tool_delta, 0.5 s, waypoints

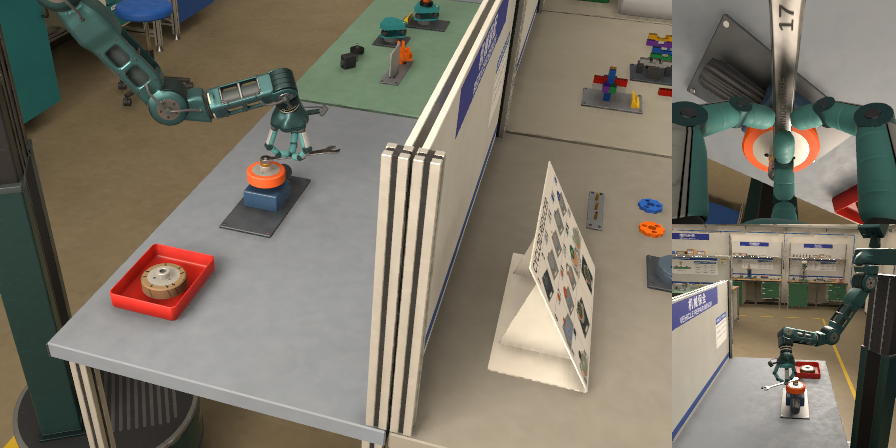R -101 929 1707, 1 100 0, -16 0 -99, 13, tips 0 -18 137, 13 8 138, -10 6 132. Base. Camera 1059, 1 55 83, 100 -2 0

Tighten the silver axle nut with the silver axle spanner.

R503509501498496515487t500505497i494496495m497500504 B500500500
